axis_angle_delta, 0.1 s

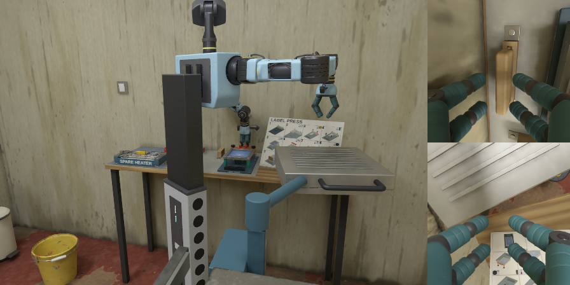R 387 -386 1216, 0 0 -100, -35 94 0, 21, tips 19 -18 131, 19 18 131, -19 18 131, -19 -18 131. L 531 261 940, 24 19 -95, -77 -56 -31, 28, tips 19 22 130, 19 -21 130, -19 -21 130, -19 21 130. Base. Camera -789 -1119 1426, 59 77 -25, 79 -61 -2

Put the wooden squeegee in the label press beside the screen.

right position: 0.0 0.0 0.0; gripper: 2.0; thumb: 0.0 0.1 0.0; index: 0.0 0.0 0.0; middle: 0.0 0.0 0.0; ring: 0.0 0.1 0.0
left position: 0.1 0.2 -2.1; rotation: -0.02 -0.50 0.86 0.2; gripper: 2.9; thumb: 0.0 0.1 0.1; index: 0.0 -0.2 0.1; middle: 0.0 -0.2 0.1; ring: 0.0 0.3 0.1
base: 0.0 0.0 0.0
